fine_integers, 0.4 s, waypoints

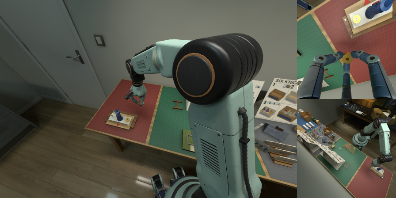R 474 122 173, -1 -1 -100, 100 9 -1, 23, tips 0 -18 146, 18 11 146, -17 10 147. Base. Camera 51 188 656, 66 -19 -73, -28 -96 0
47398,12212,17349,-21202,-23163,215,2327,0,-1792,14632,1787,1102,14635,-1716,1024,14650,0,0,0

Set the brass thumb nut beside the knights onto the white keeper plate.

50210,28103,17748,-19184,-24811,66,829,0,-947,14255,519,458,14039,-598,420,14138,-2,-6,0
